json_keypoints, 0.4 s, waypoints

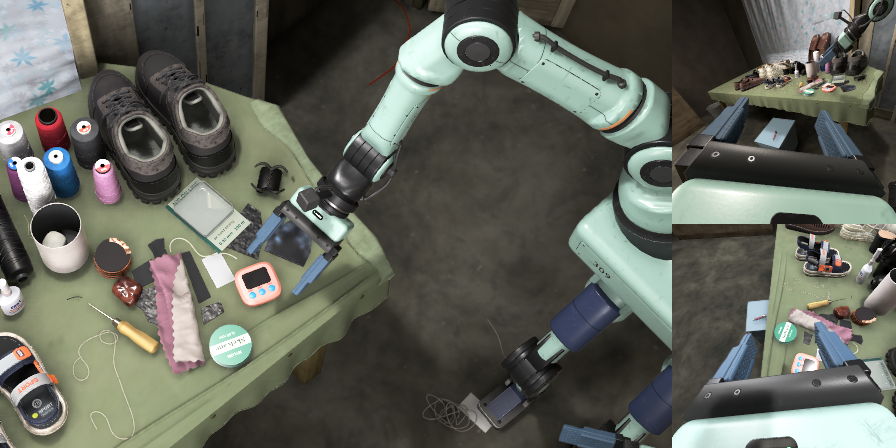R 398 -442 187, 81 6 -58, 14 -99 9, 82. L 291 51 239, 57 -82 -7, -76 -49 -43, 94. Camera 837 -2 1763, -32 -25 -91, -75 66 8
{"right": {"points": [300.3, -448.5, 256.8, 390.8, -391.5, 182.2, 404.7, -492.1, 191.9]}, "left": {"points": [222.8, 149.4, 247.0, 247.7, 23.1, 214.1, 334.3, 78.9, 263.0]}}

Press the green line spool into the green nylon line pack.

{"right": {"points": [426.8, -426.2, 164.3, 497.8, -382.6, 64.1, 486.7, -484.0, 64.0]}, "left": {"points": [222.9, 149.5, 247.0, 247.8, 23.2, 214.2, 334.4, 79.0, 263.1]}}
